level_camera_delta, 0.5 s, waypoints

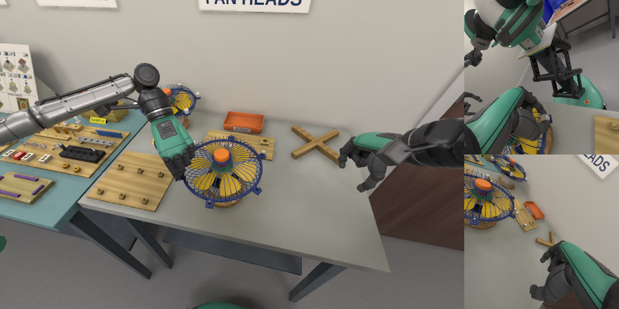R 259 340 266, 0 100 -1, -21 1 98, 32, tips 15 14 124, 15 79 125, 6 44 74, -10 40 66, -21 39 60. L -143 376 306, 5 100 -3, -49 5 87, 3, tips 16 -34 124, 17 -58 125, 7 -45 63, -10 -43 56, -22 -42 51. Base. Head 13 42. Camera 512, -1 72 70, 100 1 0

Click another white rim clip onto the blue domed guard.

R500500500500500500501t500500500i500500500m500500499r500500500l500500500 L500500500500500500505t500504500i500496500m500500500r500500500l500500500 B500500500
